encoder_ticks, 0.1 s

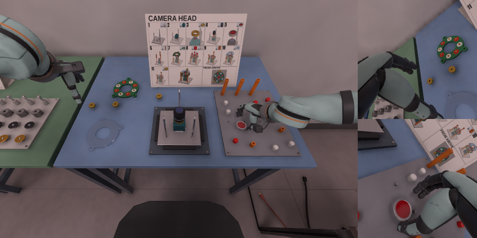R joints 95 81 -114 126 -157 44 -109, 452 -251 38, 0 -1 -100, 96 27 0, 53, tips 12 6 104, 20 72 105, 6 72 105. L joints 92 91 -75 132 97 -95 116, 447 285 206, 0 0 -100, -94 -34 0, 81, tips 13 10 103, 18 -89 104, 3 -90 105. Torso joints 252. Base. Head 0 48. Camera 131 0 509, 58 0 -82, 0 -100 0
3129,2969,745,3483,262,2550,804,53,12,6,104,20,72,105,6,72,105,3097,3085,1193,3555,3146,962,3363,81,13,10,103,18,-89,104,3,-90,105,252,0,0,2048,2047,2595

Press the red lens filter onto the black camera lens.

3129,2968,746,3483,262,2551,805,53,12,7,104,20,72,105,6,72,105,3097,3085,1193,3556,3146,962,3363,81,13,10,103,18,-89,104,3,-90,105,252,0,0,2048,2047,2594
